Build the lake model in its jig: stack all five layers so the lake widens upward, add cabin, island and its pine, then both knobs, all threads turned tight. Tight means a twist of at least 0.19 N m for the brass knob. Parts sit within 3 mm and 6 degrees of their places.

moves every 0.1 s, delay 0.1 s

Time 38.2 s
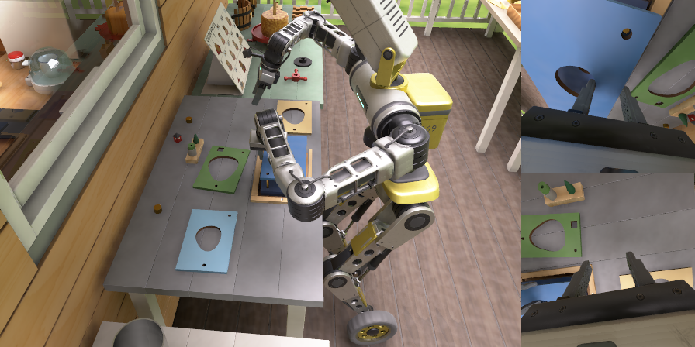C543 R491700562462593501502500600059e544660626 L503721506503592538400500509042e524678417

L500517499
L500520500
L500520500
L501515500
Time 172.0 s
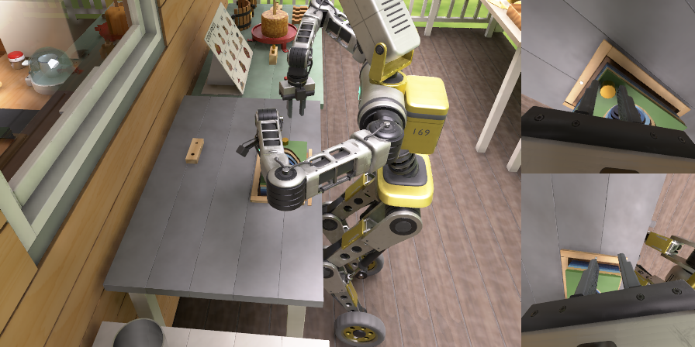C543 R527710551500600500596500528033e549646619 L502723485500600500469500595032e512664414

hold
hold
L500500500500504500500
L500500500500521500500
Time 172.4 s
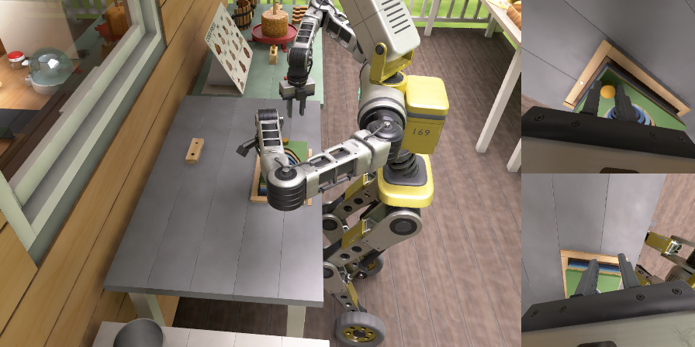C543 R527710551500600500596500528033e549646619 L502723485500600500469500595024e512664414

L500500500500541500500
L500500500500551500500e501498500
L500500500500552500500
L500500500500552500500
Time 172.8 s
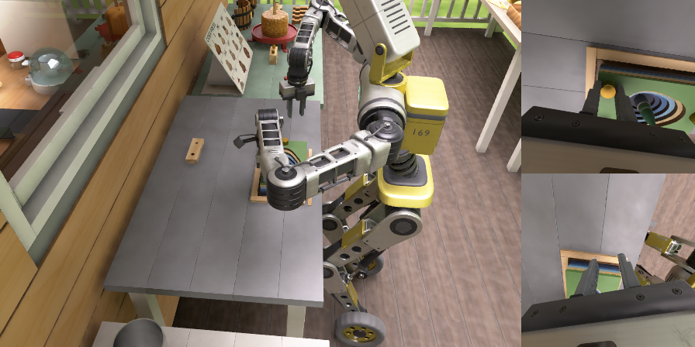C543 R527710551500600500596500528033e550647619 L502723485500600500528500596024e511664414

L500500500500552500500
L500500500500552500500e500499500
L500500500500553500500
L500500500500553500500
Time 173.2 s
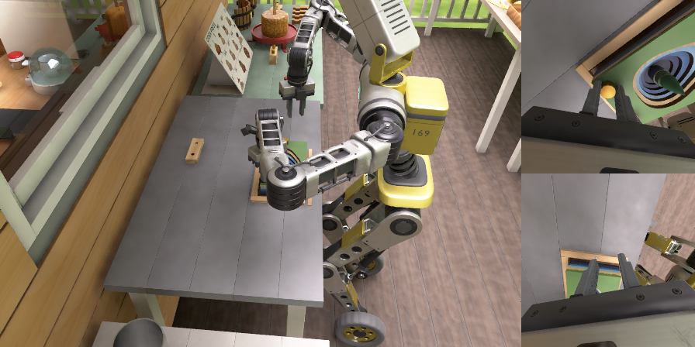C543 R527710551500600500596500528033e550647619 L502723485500600500586500550024e511664414

L500500500500552500500e500499500
L500500499500552500500
L500500499500553500500
L500500500500553500500
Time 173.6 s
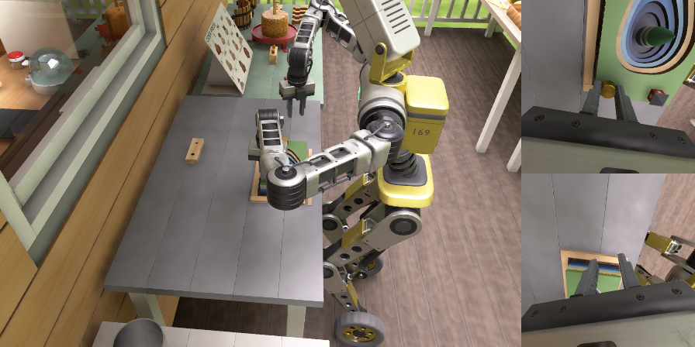C543 R527710551500600500596500528033e549646619 L502723485500600500597500476024e512664414

Re501500500 L500500500500550500500e500498500
L500500500500541500500
L500500500500532500500
L500500500500527500500
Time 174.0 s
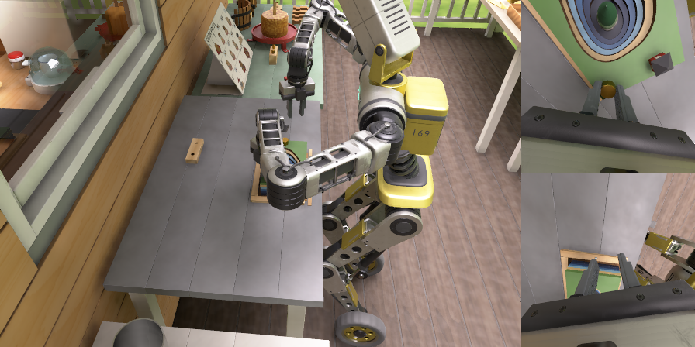C543 R527710551500600500596500528033e550647619 L502723485500600500566500425024e512664414

L500500500500526500500
L499500500500526500500
L499500500500525500500
L500500500500519500500
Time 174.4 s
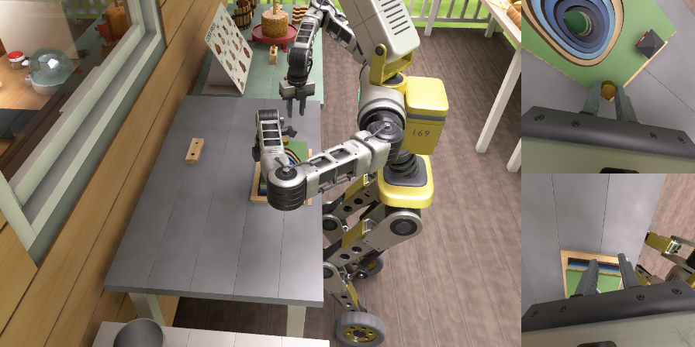C543 R527710551500600500596500528033e550646619 L502723485500600500528500404024e512664414

L500500500500512500500
L500500500500509500500
L500500500500509500500
L500500500500510500500e500497500
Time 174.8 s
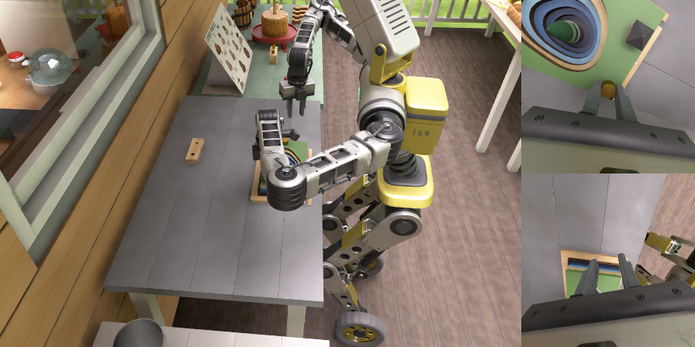C543 R527710551500600500596500528033e550646619 L502723485500600500511500401024e512664414

L500500500500510500500
L500500500500509500500
L500500500500509500500
L500500500500509500500
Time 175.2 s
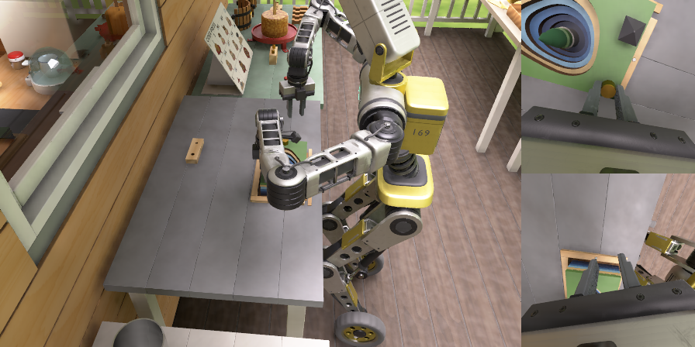C543 R527710551500600500596500528033e550646619 L502723485500600500500500400024e512664414

L500500500500510500500
L500500500500510500500
R500500500 L500500500500497500500
hold
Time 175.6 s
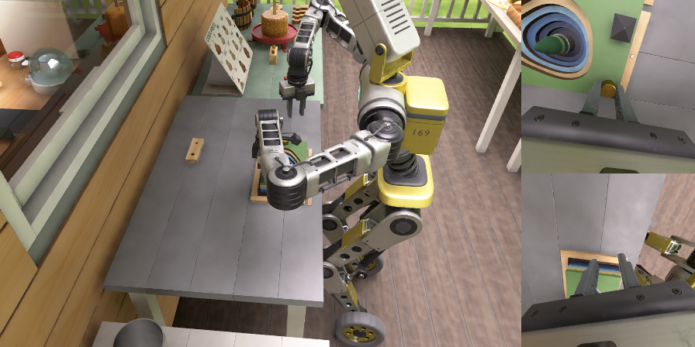C543 R527710551500600500596500528033e550646619 L502723485500600500487500401024e512664414

hold
hold
hold
L500500500500510500500
L500500500500521500500
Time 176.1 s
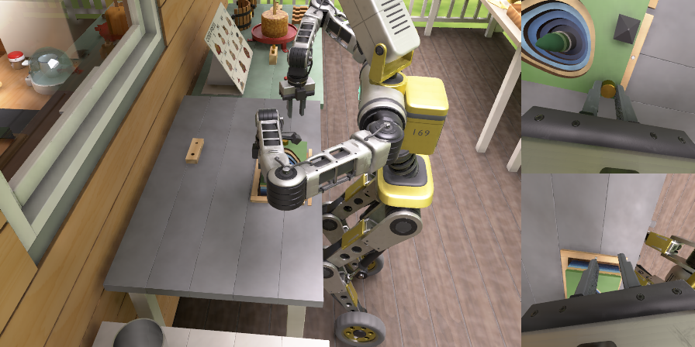C543 R527710551500600500596500528033e550646619 L502723485500600500491500400024e512664414

L500500500500527500500
L500500500500527500500
L500500500500518500500
hold
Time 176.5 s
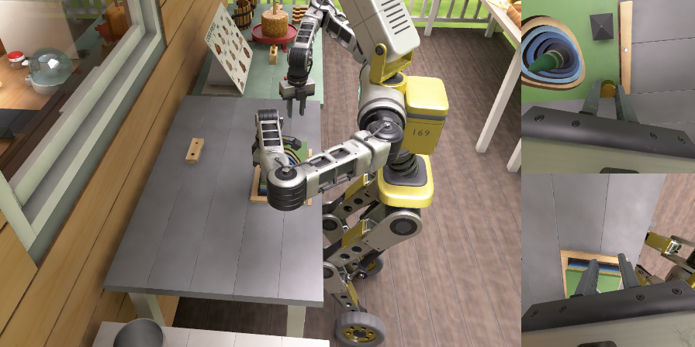C543 R527710551500600500596500528033e550646619 L502723485500600500457500410025e512664414

hold
R500493500 L500500500500501500510
R501484500500500500537 L500500500500500500509
R502475502
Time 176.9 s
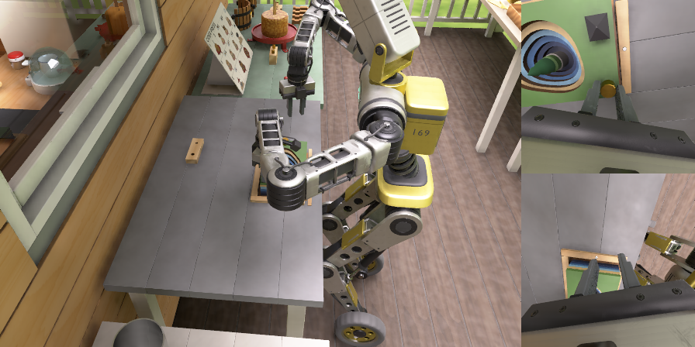C543 R527709551500600500596500528033e550646619 L502723485500600500455500411026e512664414

R503469505 L500498500
R508472511 L501490500
R513480515 L500480500
R514490516 L499467499
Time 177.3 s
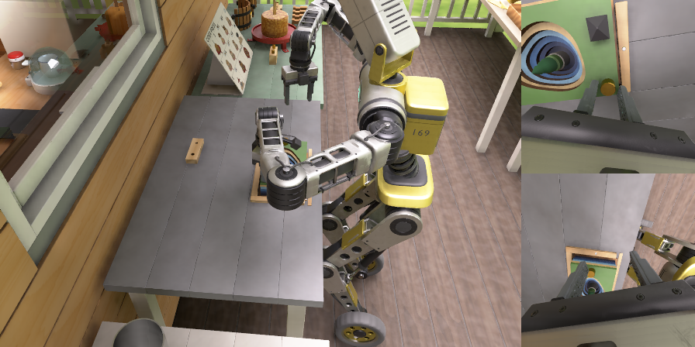C543 R528698554500600500596500528070e554642621 L502722485500600500455500411033e512664413

R511497512 L498457498500500500537e502479500
R506500506 L494452494e504476499
L489454489
L480468480
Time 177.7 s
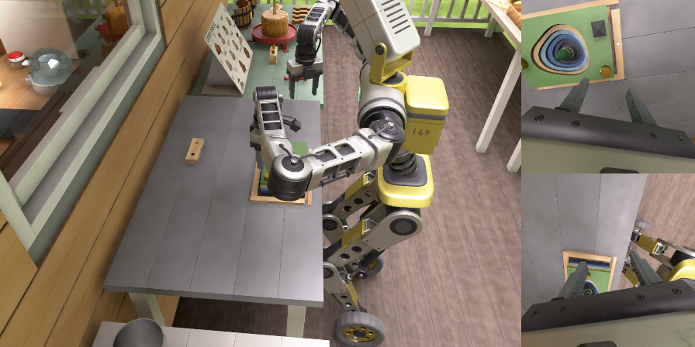C543 R533695559500600500596500528070e561642626 L501705484500600500455500411063e513656413

L474483474
L477494476
L483498483
L491500492
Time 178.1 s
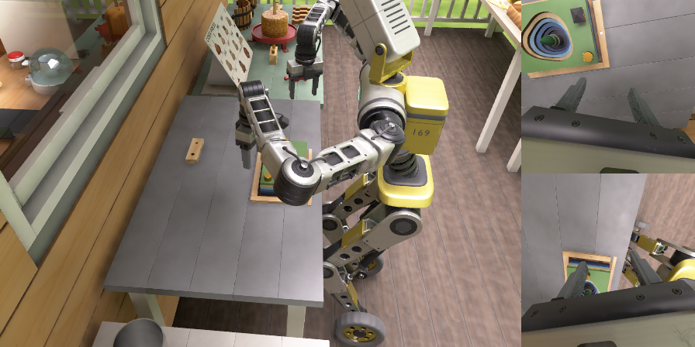C543 R533695559500600500596500528070e561642625 L491695474500600501455501411070e517654408

hold
hold
hold
hold
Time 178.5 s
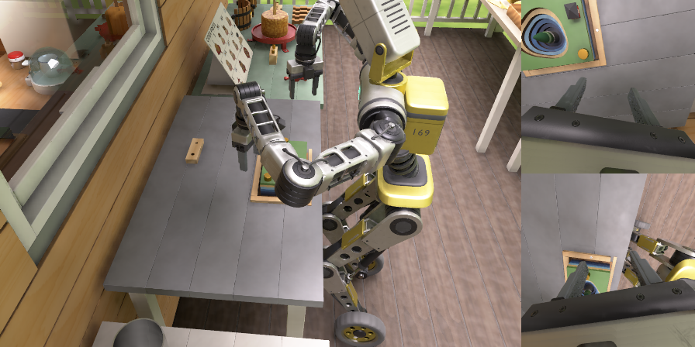C543 R533695559500600500596500528070e561642625 L490695472500600500455500411070e517654407

hold
hold
hold
hold
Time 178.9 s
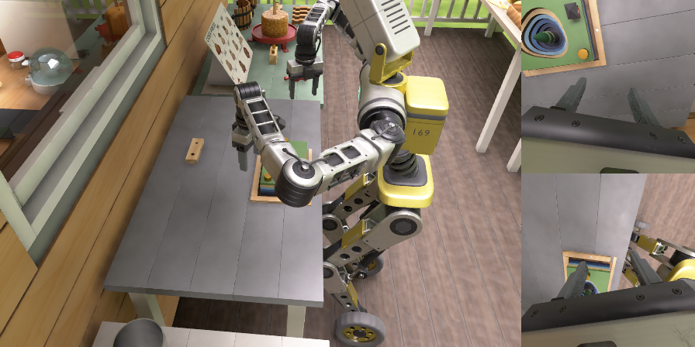C543 R533695559500600500596500528070e561642625 L490695472500600500455500411070e517654407

done
